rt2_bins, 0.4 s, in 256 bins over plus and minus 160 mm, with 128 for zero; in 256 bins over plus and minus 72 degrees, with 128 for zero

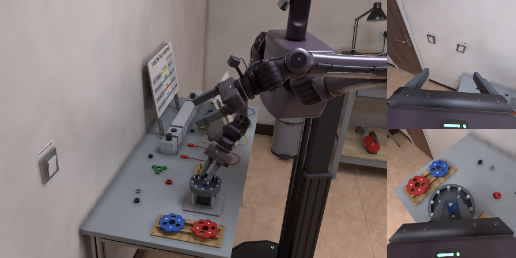R 357 38 136, 55 31 -78, 50 -87 1, 31. L 455 402 602, 86 -8 -50, -6 -100 5, 110. Base. Camera 608 1370 1069, -13 -87 -47, -99 13 3

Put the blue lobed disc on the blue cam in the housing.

0 146 107 142 129 127 145 154 128 128 128 128 128 128 0 128 128 128
